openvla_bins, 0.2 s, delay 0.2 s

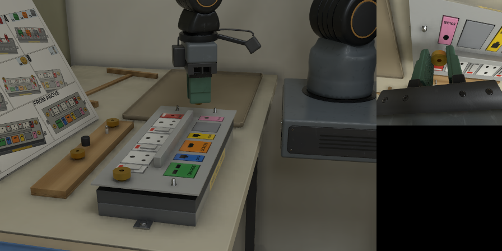R 20 -59 964, 1 94 34, 13 34 -93, 24. Base. Camera 381, -1 -94 -35

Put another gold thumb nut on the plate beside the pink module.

131 132 132 128 128 128 0 128 128 128
